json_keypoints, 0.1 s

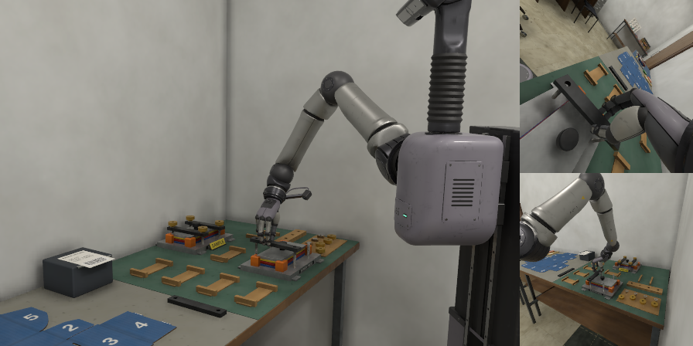R 358 -350 930, 2 3 -100, 52 85 4, 18, tips 13 22 105, 19 53 105, 4 52 105, -8 36 47. Base. Camera 487 902 1307, -8 -99 -15, -100 8 2
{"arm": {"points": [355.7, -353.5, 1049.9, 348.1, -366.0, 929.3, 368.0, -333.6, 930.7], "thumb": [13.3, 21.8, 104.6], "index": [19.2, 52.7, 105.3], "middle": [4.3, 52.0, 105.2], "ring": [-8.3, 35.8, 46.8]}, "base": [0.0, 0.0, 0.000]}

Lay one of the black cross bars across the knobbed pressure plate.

{"arm": {"points": [358.1, -354.6, 1045.0, 351.5, -359.0, 924.7, 363.4, -339.2, 925.6], "thumb": [15.3, 50.9, 93.5], "index": [17.7, 38.1, 99.8], "middle": [4.2, 38.7, 99.1]}}
